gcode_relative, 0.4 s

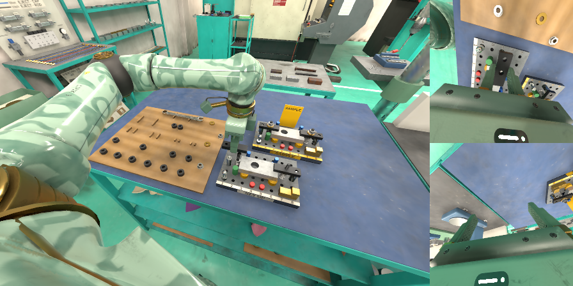R 533 -305 1059, 48 0 -88, 0 100 1, 110. L 471 171 979, -1 0 -100, 96 29 -1, 26. Base. Camera 156 43 1323, 59 38 -71, 54 -84 0

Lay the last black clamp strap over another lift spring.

T2 G91 G1 X1.8 Y-12.1 Z-6.5 A0.0 B-0.4 C-0.9 S0.0
